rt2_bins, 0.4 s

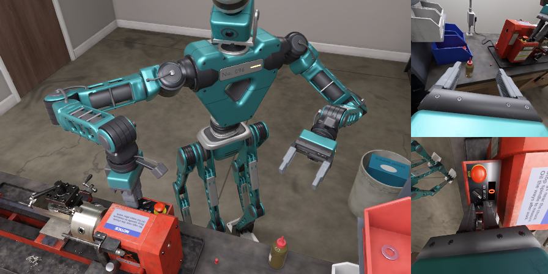R 337 -436 198, 0 0 -100, 81 -58 0, 20. L 459 -33 203, 43 -84 -34, -89 -45 -2, 80. Camera 863 -481 826, -69 31 -66, 43 90 -2

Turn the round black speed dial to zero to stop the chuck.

0 129 128 128 128 128 213 224 146 114 92 120 127 145 56
